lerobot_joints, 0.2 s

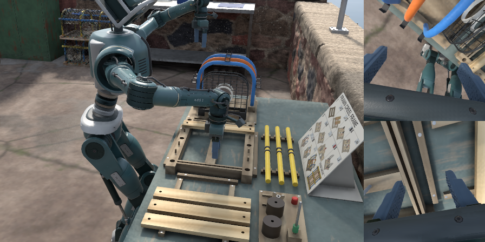R joints 105 71 -117 105 91 -76 45, 423 -376 130, 1 0 -100, -21 -98 0, 64. L joints 115 69 -88 102 -75 113 -128, 400 363 358, 0 -1 -100, 26 -97 1, 110. Torso joints 400. Base. Camera 260 -1588 826, 2 90 -43, 100 -2 2
{"right_j1.pos": 104.6, "right_j2.pos": 71.2, "right_j3.pos": -116.7, "right_j4.pos": 105.1, "right_j5.pos": 91.0, "right_j6.pos": -76.1, "right_j7.pos": 44.9, "right_grip.pos": 58, "left_j1.pos": 115.1, "left_j2.pos": 68.7, "left_j3.pos": -87.5, "left_j4.pos": 101.7, "left_j5.pos": -74.5, "left_j6.pos": 113.0, "left_j7.pos": -128.4, "left_grip.pos": 100, "t1.pos": 400.2, "forward.pos": 0.0, "left.pos": 0.0, "turn_left.pos": 0.0}

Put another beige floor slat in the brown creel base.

{"right_j1.pos": 104.9, "right_j2.pos": 77.6, "right_j3.pos": -115.5, "right_j4.pos": 102.0, "right_j5.pos": 90.6, "right_j6.pos": -78.5, "right_j7.pos": 36.0, "right_grip.pos": 58, "left_j1.pos": 115.1, "left_j2.pos": 68.6, "left_j3.pos": -87.5, "left_j4.pos": 101.6, "left_j5.pos": -74.6, "left_j6.pos": 113.0, "left_j7.pos": -128.4, "left_grip.pos": 100, "t1.pos": 400.0, "forward.pos": -0.1, "left.pos": 0.3, "turn_left.pos": 0.0}
